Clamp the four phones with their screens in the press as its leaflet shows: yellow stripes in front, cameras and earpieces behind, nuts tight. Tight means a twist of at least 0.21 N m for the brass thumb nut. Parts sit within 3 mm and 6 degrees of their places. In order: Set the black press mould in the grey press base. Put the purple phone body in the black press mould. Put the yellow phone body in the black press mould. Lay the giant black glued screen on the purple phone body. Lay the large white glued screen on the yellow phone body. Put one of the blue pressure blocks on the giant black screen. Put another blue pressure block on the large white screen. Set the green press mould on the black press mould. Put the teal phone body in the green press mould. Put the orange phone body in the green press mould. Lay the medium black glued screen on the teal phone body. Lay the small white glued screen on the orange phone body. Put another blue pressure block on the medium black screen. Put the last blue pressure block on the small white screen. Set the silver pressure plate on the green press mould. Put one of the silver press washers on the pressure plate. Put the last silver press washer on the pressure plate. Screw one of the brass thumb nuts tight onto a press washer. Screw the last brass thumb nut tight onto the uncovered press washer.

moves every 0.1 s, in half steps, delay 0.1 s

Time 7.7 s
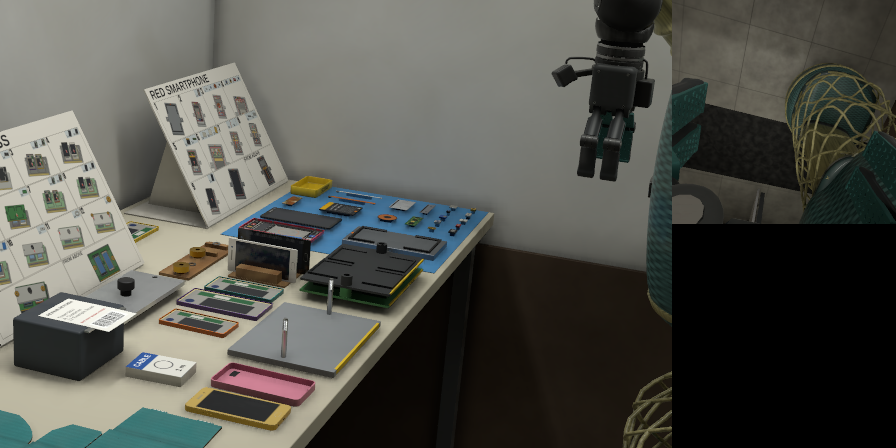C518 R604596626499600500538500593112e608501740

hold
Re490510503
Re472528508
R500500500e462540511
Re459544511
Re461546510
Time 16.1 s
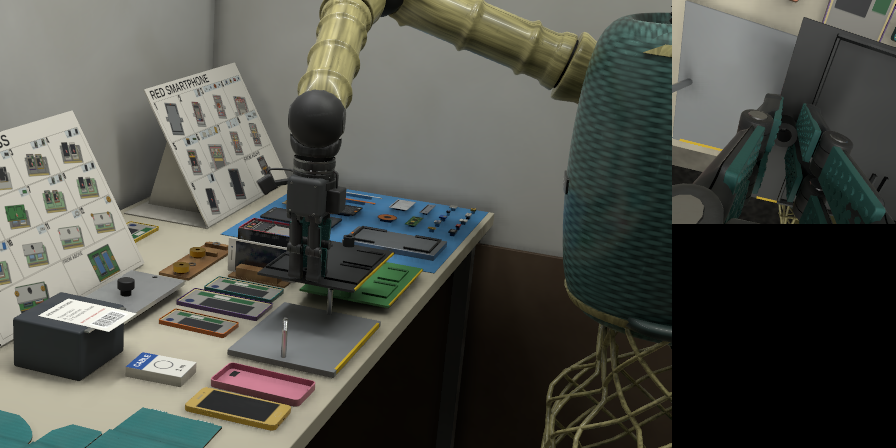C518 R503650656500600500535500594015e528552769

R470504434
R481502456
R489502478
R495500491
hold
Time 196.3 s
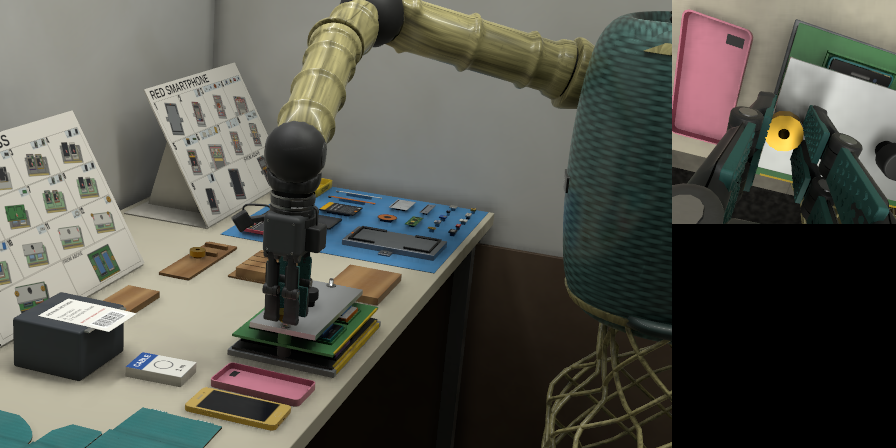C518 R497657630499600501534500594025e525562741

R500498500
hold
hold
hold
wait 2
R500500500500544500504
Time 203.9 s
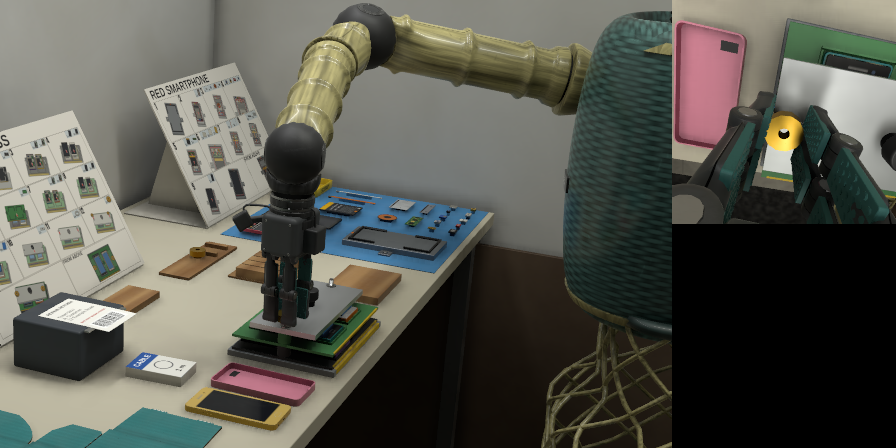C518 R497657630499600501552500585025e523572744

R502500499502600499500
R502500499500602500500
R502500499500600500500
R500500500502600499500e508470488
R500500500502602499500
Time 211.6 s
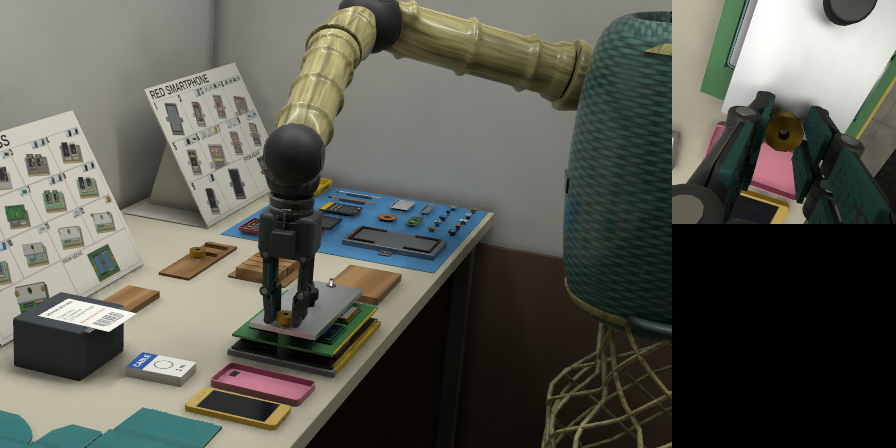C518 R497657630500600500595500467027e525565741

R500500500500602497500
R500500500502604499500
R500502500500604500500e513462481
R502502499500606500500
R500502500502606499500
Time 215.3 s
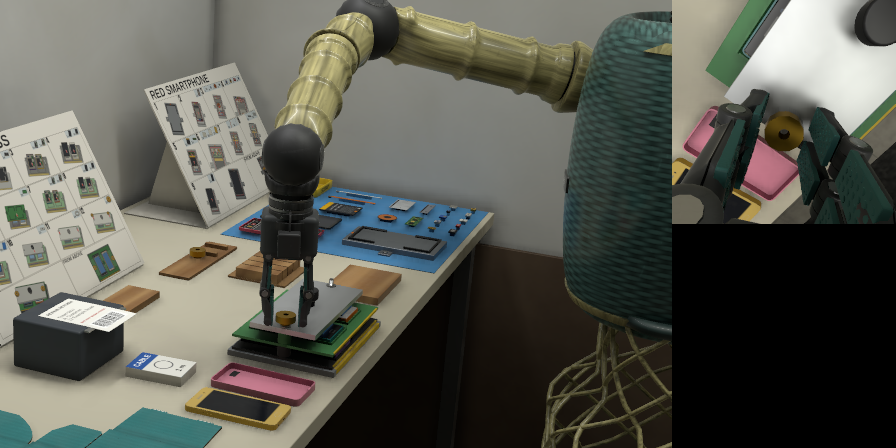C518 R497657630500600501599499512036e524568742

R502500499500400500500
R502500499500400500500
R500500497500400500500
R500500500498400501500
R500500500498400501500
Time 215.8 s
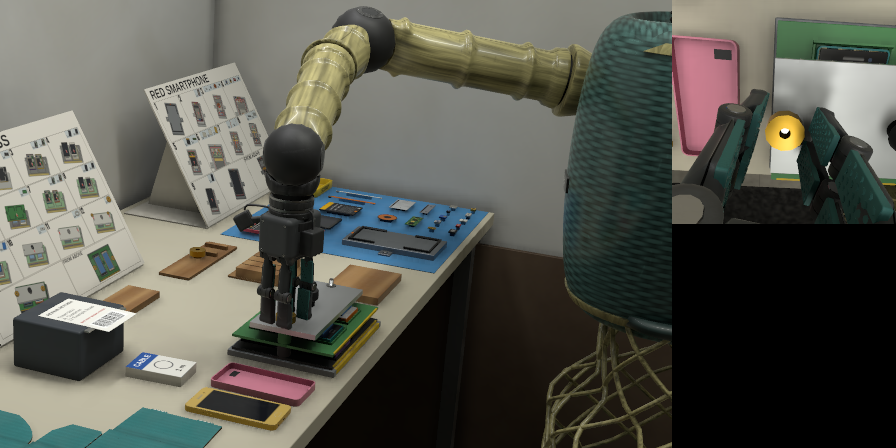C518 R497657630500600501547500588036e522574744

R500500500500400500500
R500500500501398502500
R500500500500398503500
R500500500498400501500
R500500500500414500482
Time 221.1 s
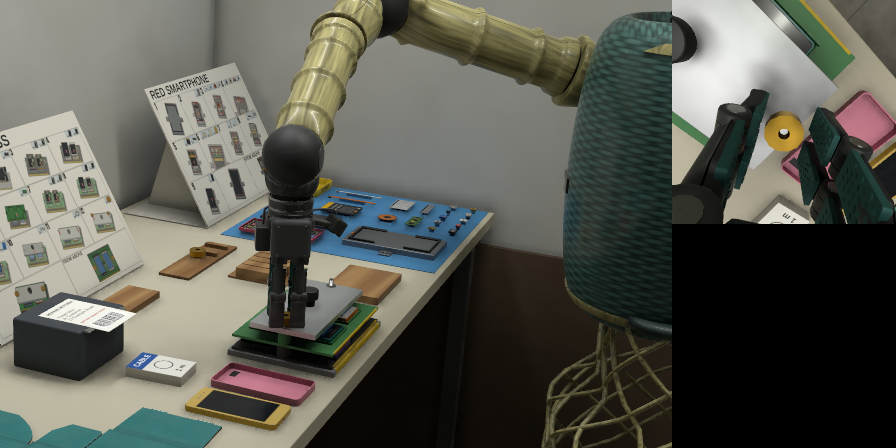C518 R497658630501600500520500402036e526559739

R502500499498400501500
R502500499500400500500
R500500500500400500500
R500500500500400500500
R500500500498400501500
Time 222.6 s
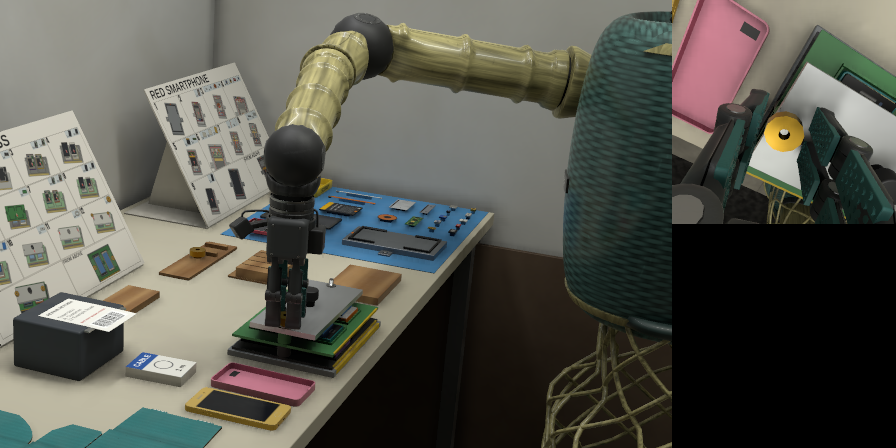C518 R497658630500600500512500599036e522578745

R500500500498400501500
R500500500501408502482
R500500500501448502500
hold
hold
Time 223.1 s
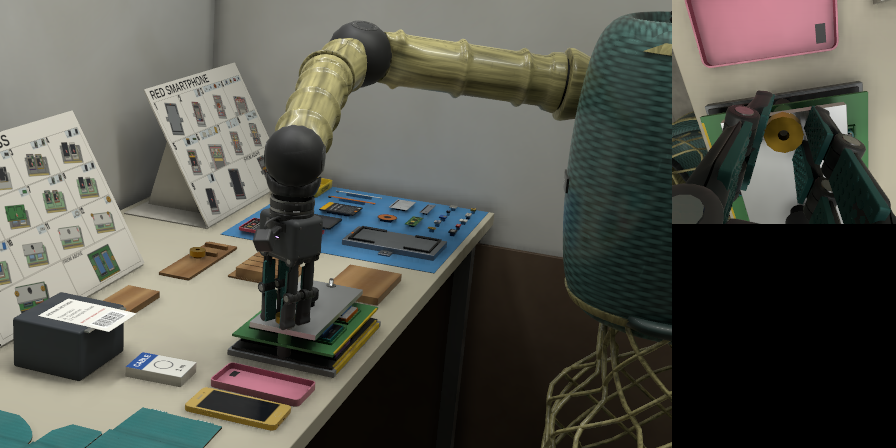C518 R497658630499600500429499571025e522581746

hold
hold
R500498500500542500504
R500498500500584500500
R500500500500600500500
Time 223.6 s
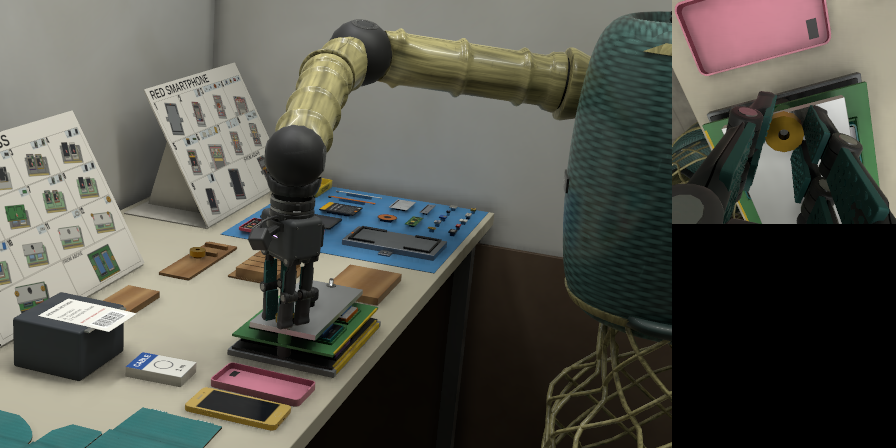C518 R497658630499600500447499585025e522580746

R500500500500600500500
R500500500500600500500
R500500500499600498500
R500500500500600497500
R500500500502598499500
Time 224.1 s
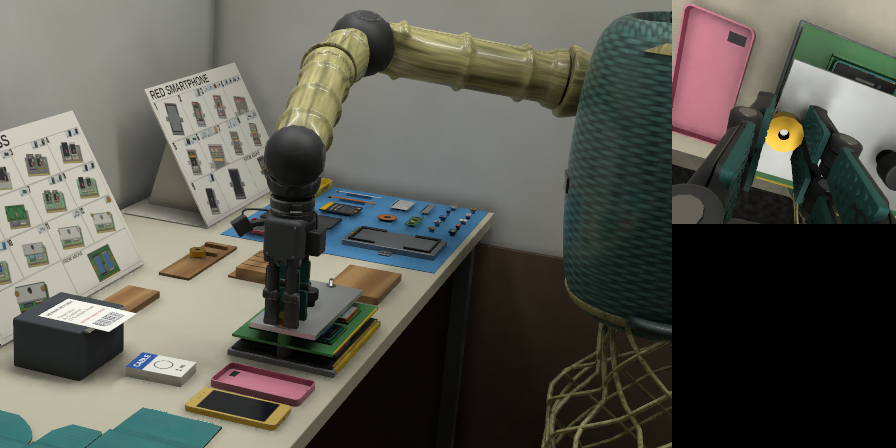C518 R497658630500600500539500592025e522576745

R500500500500598500500
R500500500502600499500
R500500500502600499500
R500500500502600499500
R502500499502600499500
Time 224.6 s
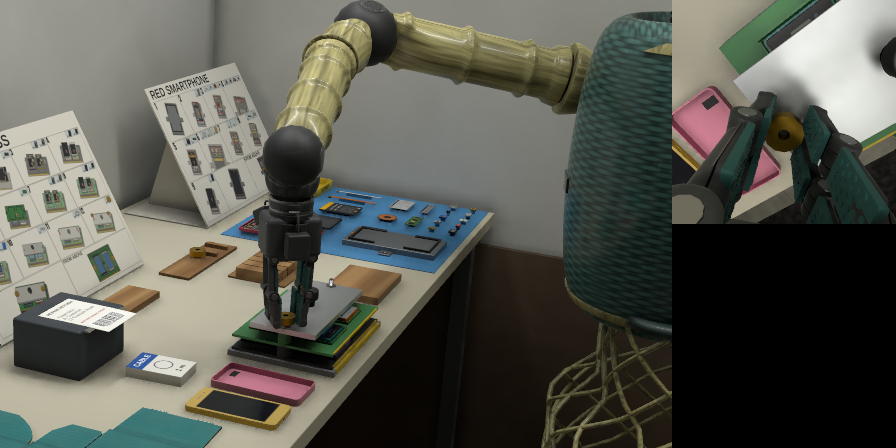C518 R497658630500600500598500522025e523571743

R502500499502600499500
R500500500502600499500
R500500500502600499500
R500500500502600499500
R500500500500600500500
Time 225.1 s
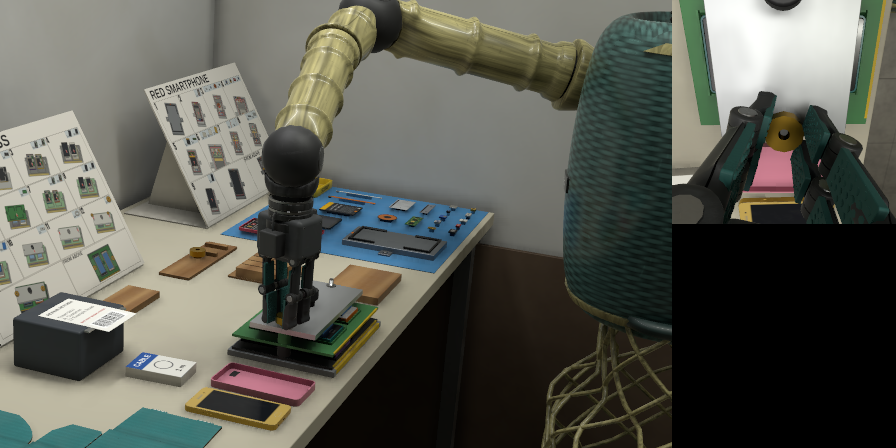C518 R497658630501600500574500432025e525565741

R500500500500598500500
R500500500502598499500
R502500499502600499500
R502502499502600499500
R502502499502600499500
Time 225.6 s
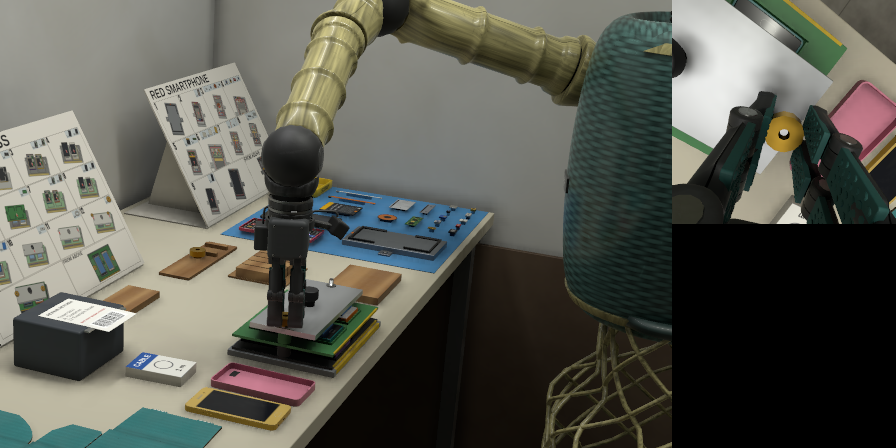C518 R497658630501600499487499401025e527557738

R500502500503596500500
R500502500503576500500
R500502500502556499500
R500502500500546500500
R500502500500544500500
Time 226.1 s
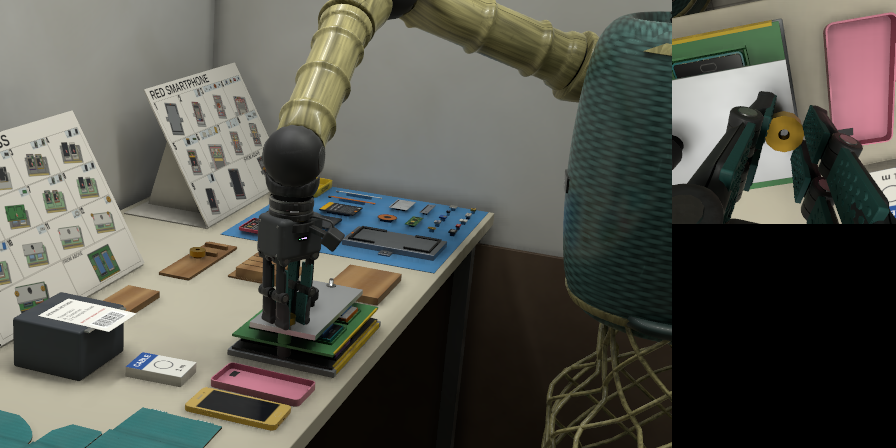C518 R497658630500600499424499435025e530549734

R500502500502544499500
R500502500502544499500
R500502500502544499500
R500502500500542500500
R500502500500526500500
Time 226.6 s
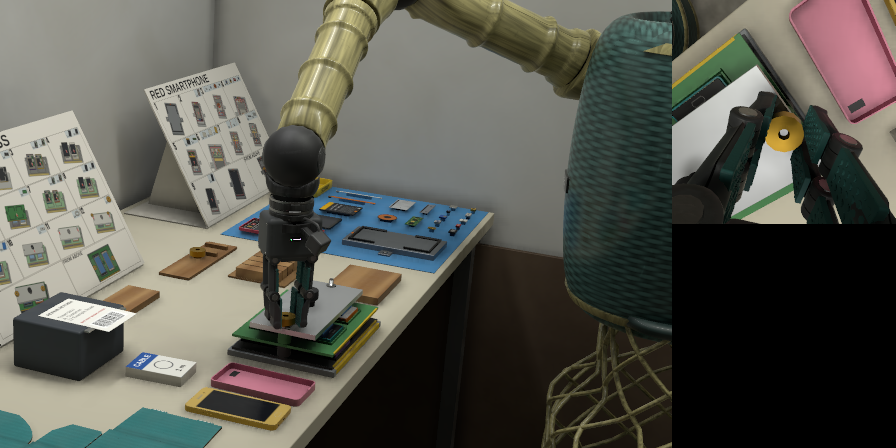C518 R497658630500600499404500472025e533545731

hold
hold
R500500500
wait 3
R500500500500500500511
R500502500500492500500
R500502500500456500500
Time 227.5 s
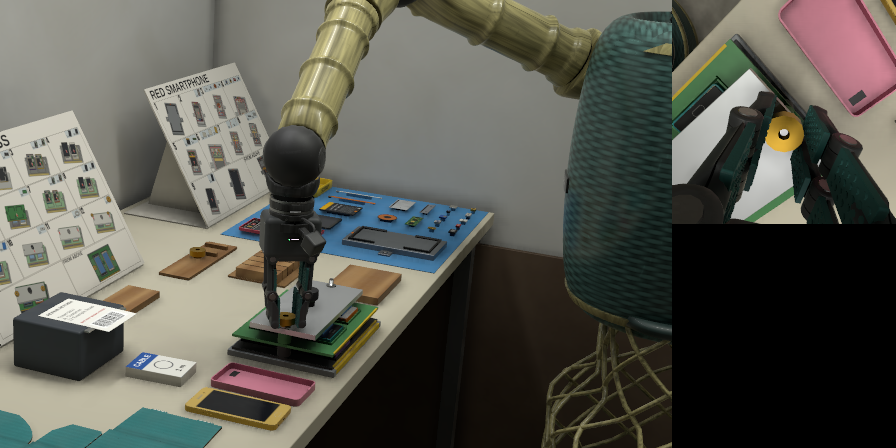C518 R497658630500600499402500478027e533544730

R500500500500420500500
R500498500500404500500
R500498500500402503500
R500500500498400501500
R502500499500400500500
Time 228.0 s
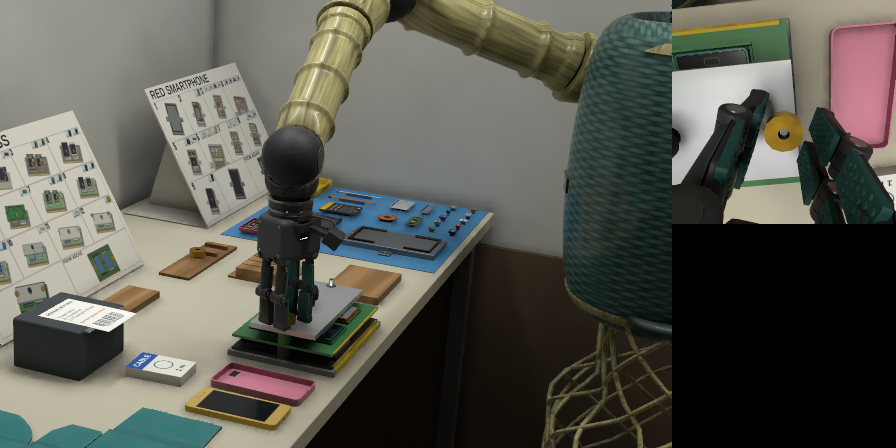C518 R497658630500600499439500420036e529552735

R500500500500402500500
R500500500498402501500
R500500500498400501500
R500500500500400500500
R502500499500400500500
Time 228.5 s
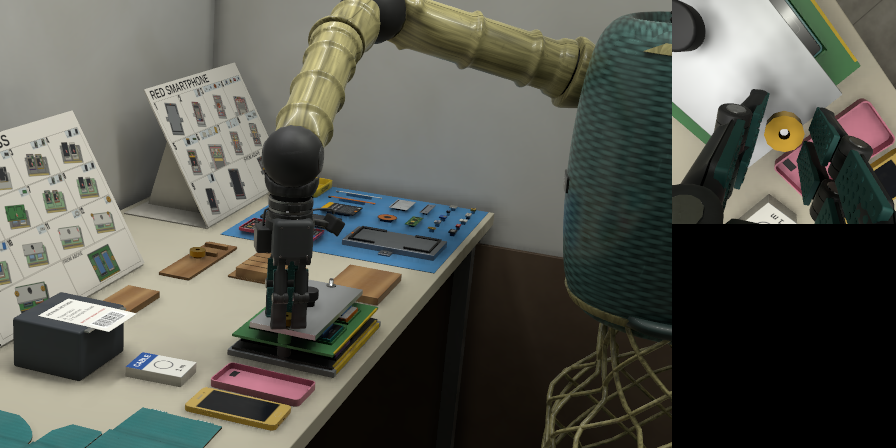C518 R497658630501600500530500405036e526561740

R502500499498400501500
R500500500498400501500
R498500501500402500500
R500500500500402500500
R502500499500400500500
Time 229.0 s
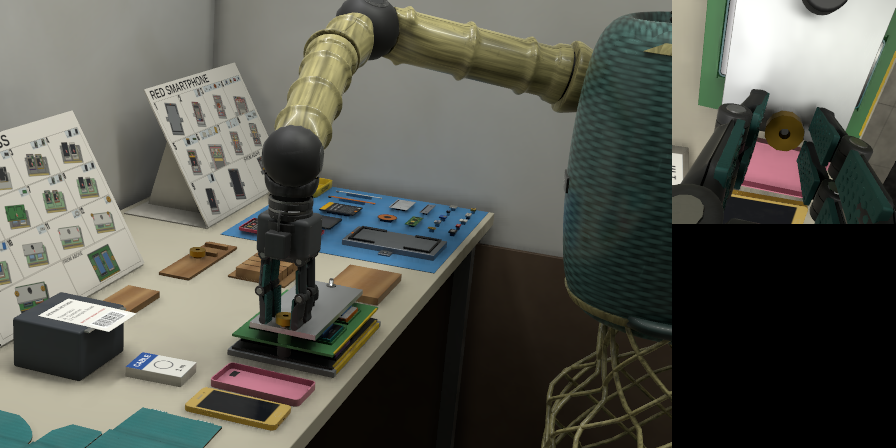C518 R497658630501600500595499470036e524569743

R502498499498400501500
R500500500498400501500
R500500500500400500500
R500500500500408500482
R500502500501444502500
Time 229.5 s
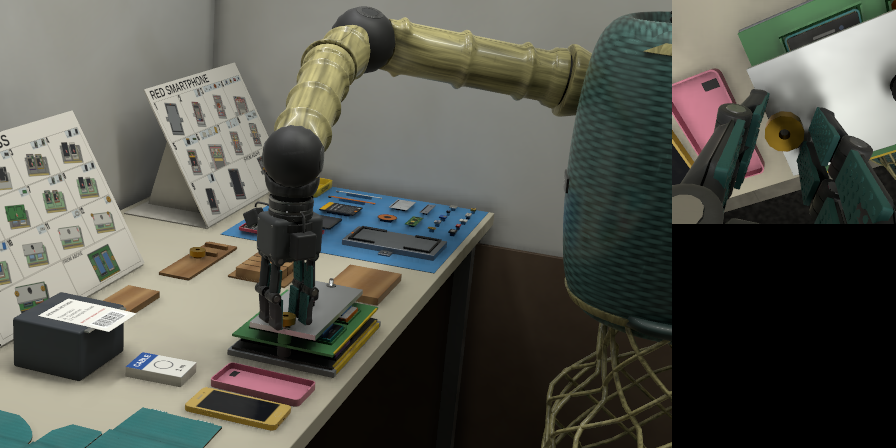C518 R497658630500600501579499561036e522575744

R500500500500486500500
R500500500500522500500
R500500500500542500500
R500500500500550500500
R500500500500550500500
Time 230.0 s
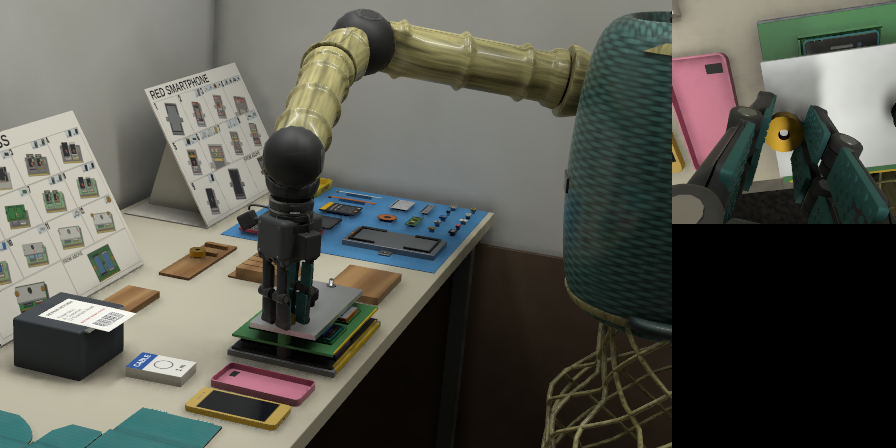C518 R497658630500600501573499568025e522575744

R500500500500490500500
hold
hold
hold
hold
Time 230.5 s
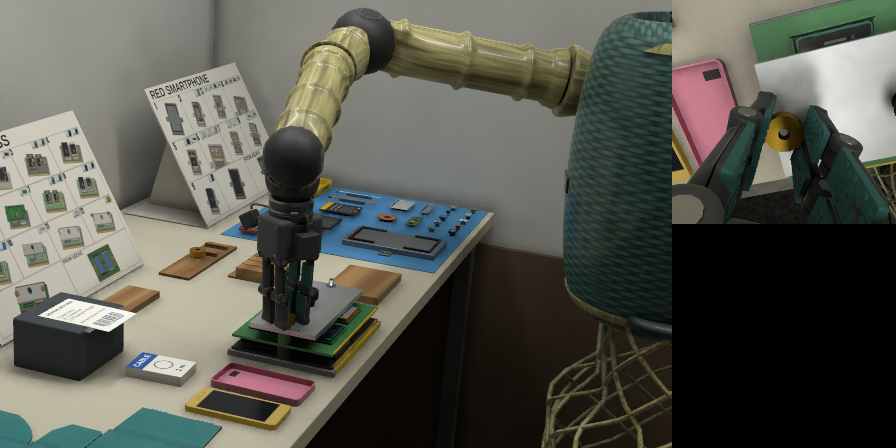C518 R497658630500600501576499565025e522575744

R500500500500500500515
hold
hold
hold
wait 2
R500476500
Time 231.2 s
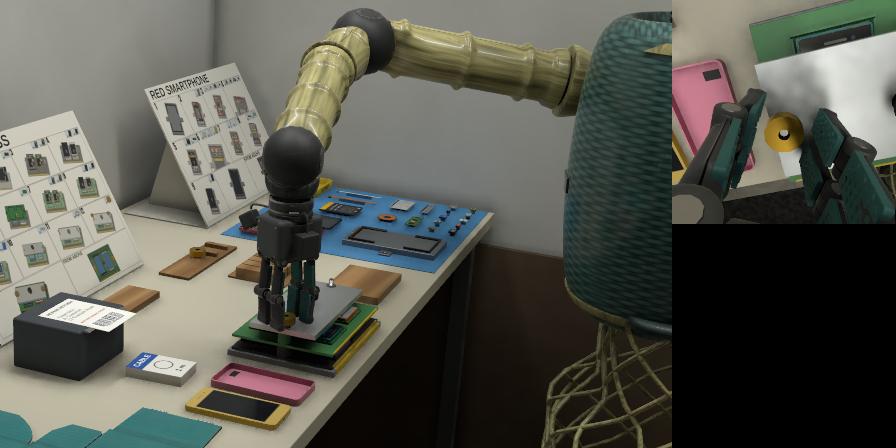C518 R497658630500600501576499565040e522575744

R498454504500498500504
R493458522500496500500
R485474541500494500500
R474488567500492500500
R465496588500488500500
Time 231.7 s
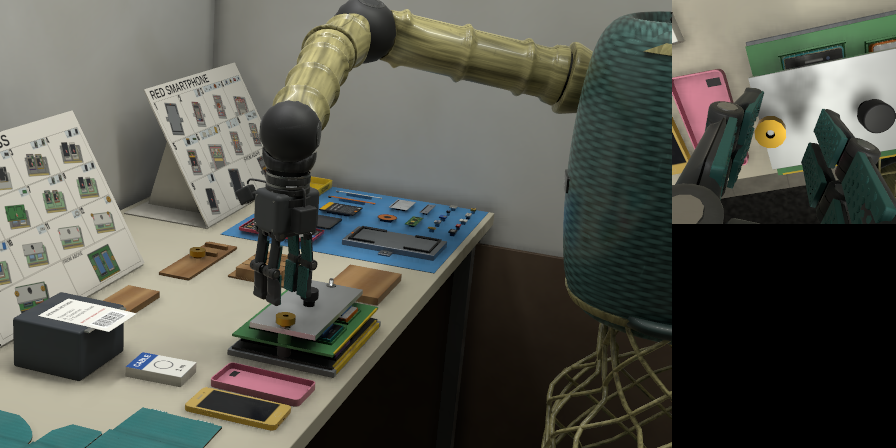C518 R495650637500600501574500567044e523571749

R461504596500486500500
R461510596500488500500
R461514596500488500500
R461516596500486500500
R461516596500486500500
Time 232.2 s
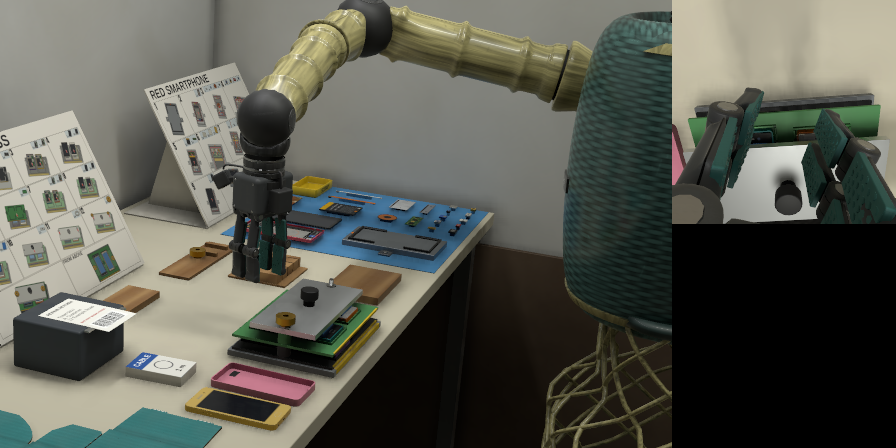C518 R484652663500600500565500576044e523571772

R461516596501488502500
R463518595501488502500
R463516595500486500500
R461516596502486499500
R461518596503488500500
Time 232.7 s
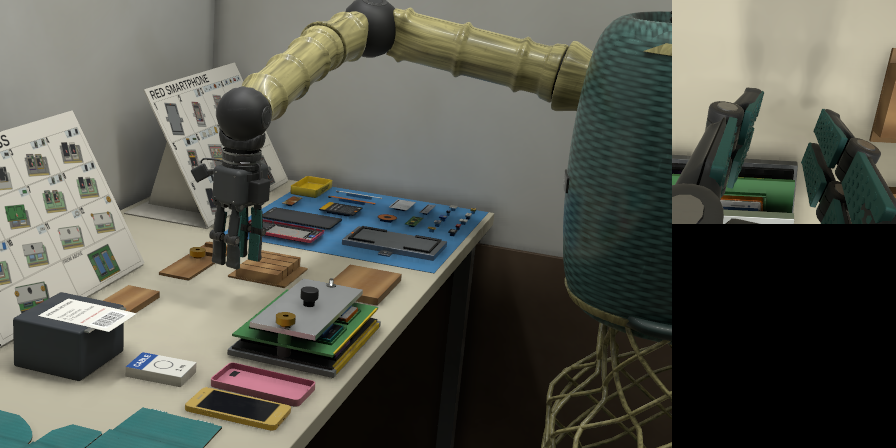C518 R474657691499600500554500584044e527575793

R463518595501488502500
R463516595500486500500e522522563
R463516598500486500500
R461518596500488500500
R462516593501488502500
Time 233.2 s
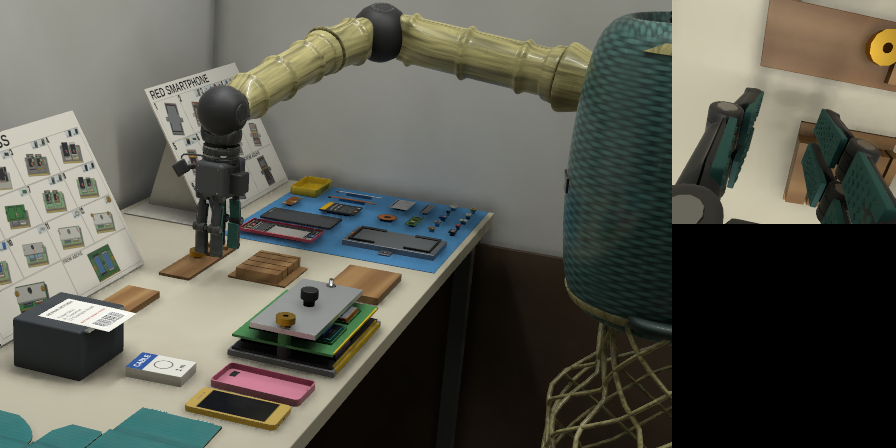C518 R463662718500600500543500590044e533579810

R465516591501488502500
R470514576500490500500
R479510555500492500500
R489504528
hold
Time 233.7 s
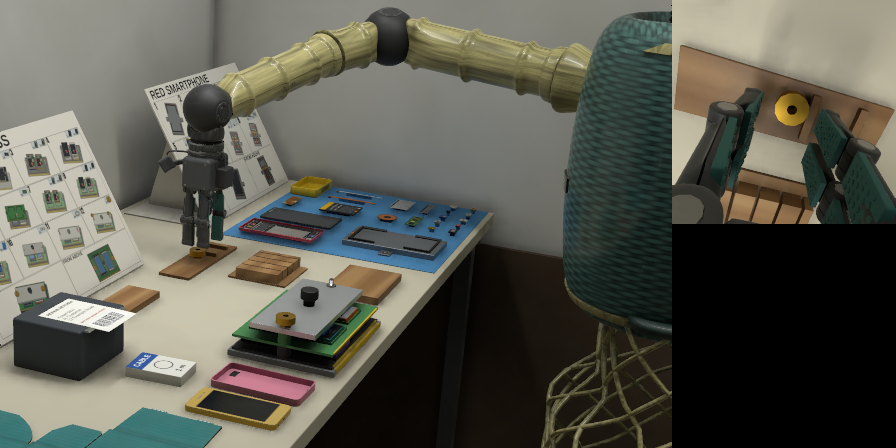C518 R456666737500600500535500594044e538582821

hold
hold
R493512501501500502492
R487522503
R491524502
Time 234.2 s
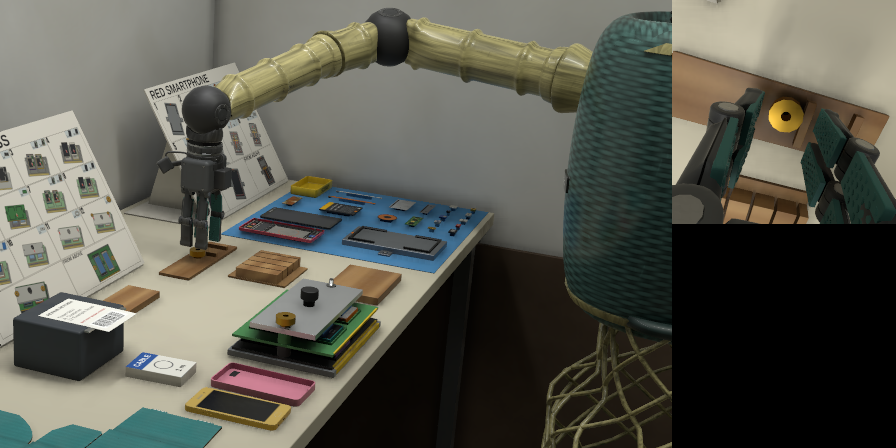C518 R454667739499600501534500594037e538583821

R497520500
R500510500
hold
R500500500500500500464
hold
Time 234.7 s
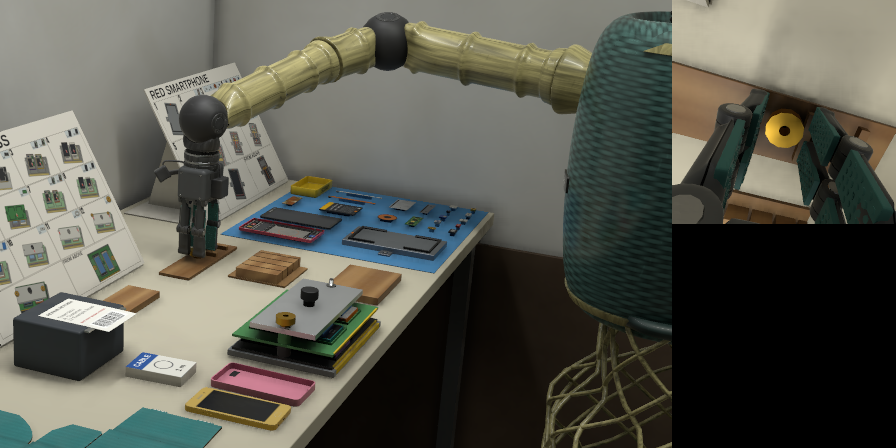C518 R453671739499600501534500594036e538585820

hold
hold
hold
hold
R506474495
R514450485
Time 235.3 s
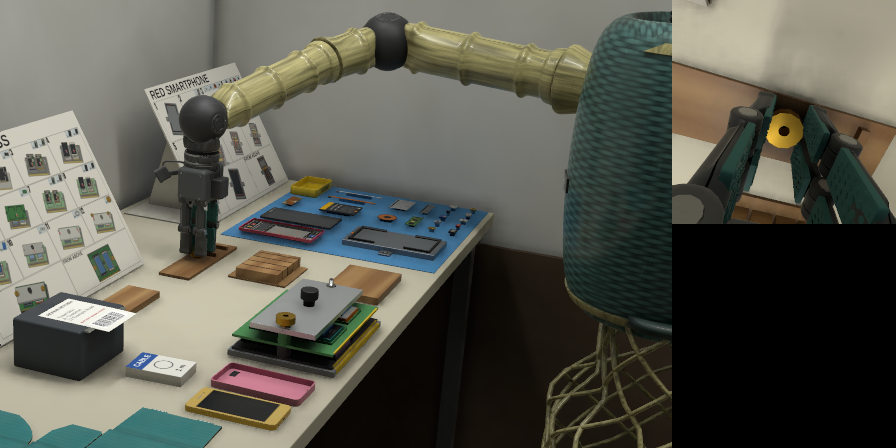C518 R454671739499600501534500594025e538585820

R534448466
R554460446
R566474433e495482488
R571482426e494490487
R576486422
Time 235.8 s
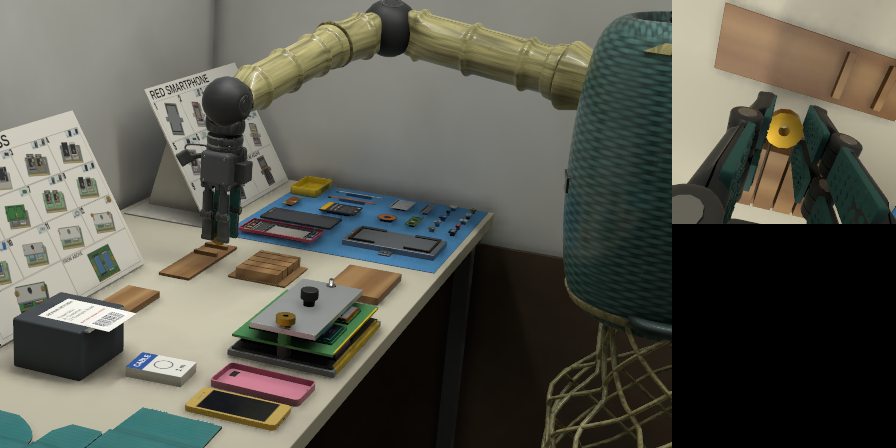C518 R466660726498600501534500594025e538578820

R577484421
R577484421
R576486422
R576486422
R574486423
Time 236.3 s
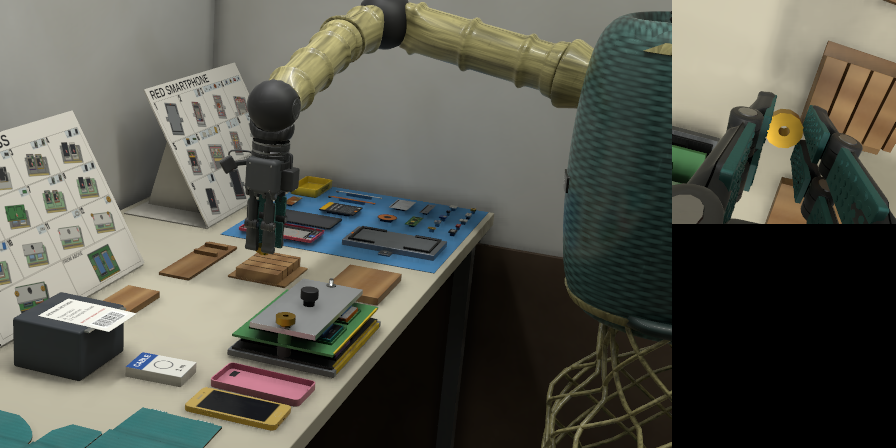C518 R487656704498600501534500594025e535573812

R576486422e482492455
R574486426500500497500
R558488442
R539490459
R520496477
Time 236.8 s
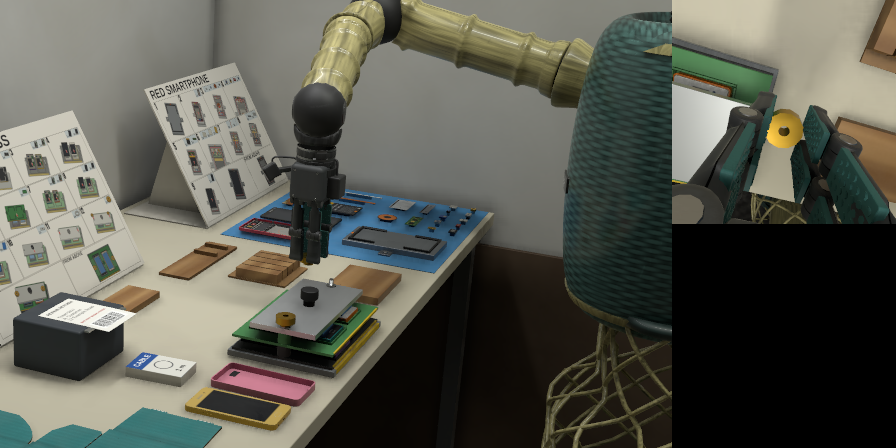C518 R505652686499600501535499594025e531569800

R508498491
R503500497
hold
hold
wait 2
R514502483
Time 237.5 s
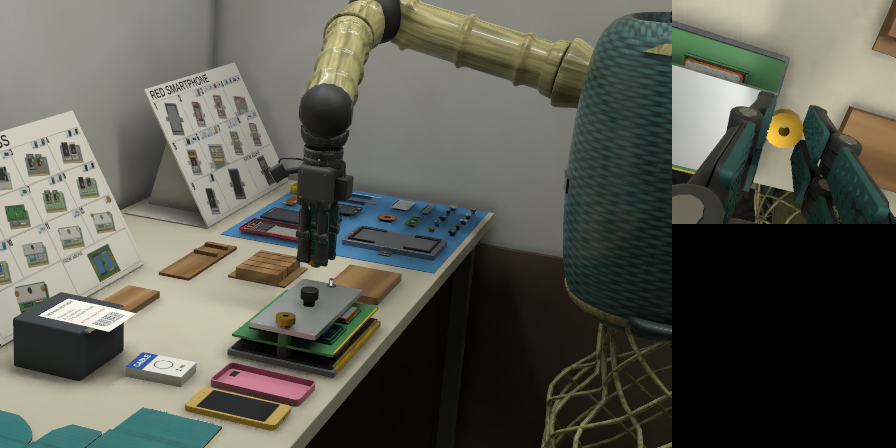C518 R507652683499600501534500594025e530569798

R527504467
R531506463
R528504465
R517502480
hold
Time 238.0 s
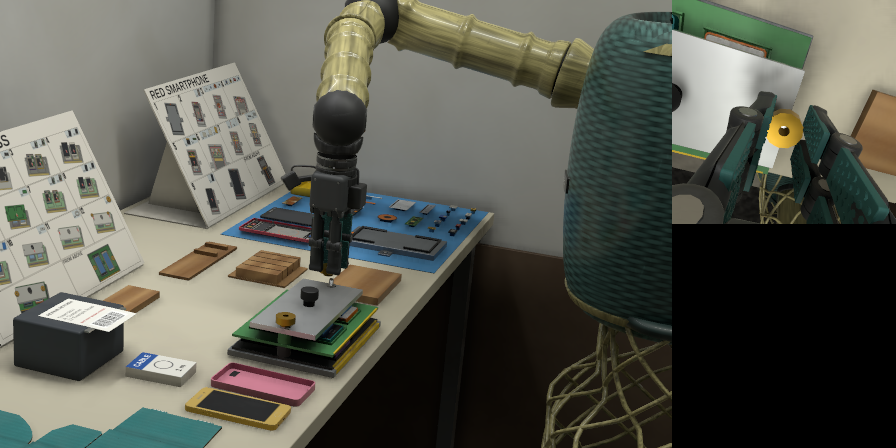C518 R513653676499600501535499594025e528568791

hold
hold
R500500500
hold
R500504500
R500508500
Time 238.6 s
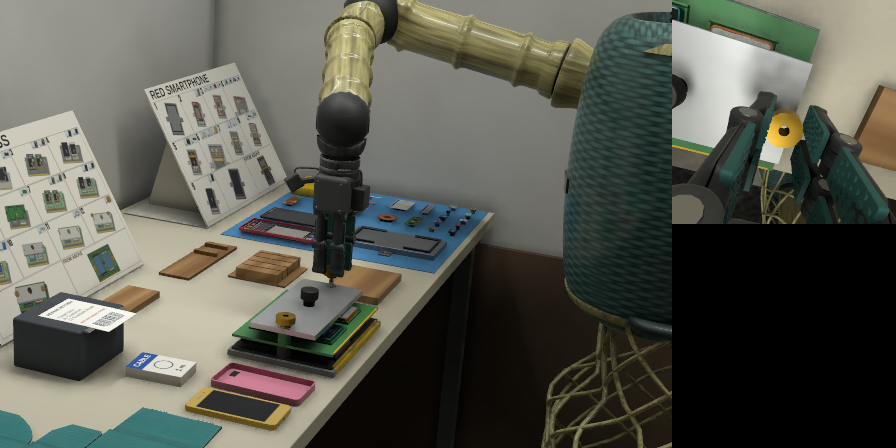C518 R514654675499600501534500594025e528568791

R502510499
R502510499
R500510500
R500500500
hold
